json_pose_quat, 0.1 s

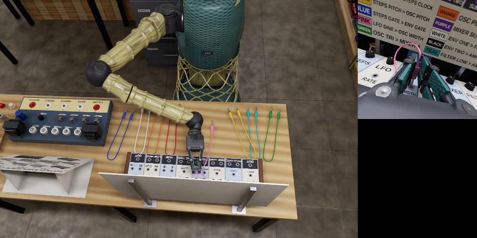R 849 -25 948, 99 10 -7, 10 -100 0, 13. Base. Camera 1233 19 2160, -46 -10 -88, -8 99 -7
{"arm": {"position": [0.849, -0.025, 0.948], "rotation": [0.033, -0.730, -0.036, -0.682], "gripper": 0.013}, "base": [0.000, 0.000, 0.000]}

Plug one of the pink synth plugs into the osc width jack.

{"arm": {"position": [0.843, -0.025, 0.945], "rotation": [0.032, -0.733, -0.036, -0.678], "gripper": 0.011}}
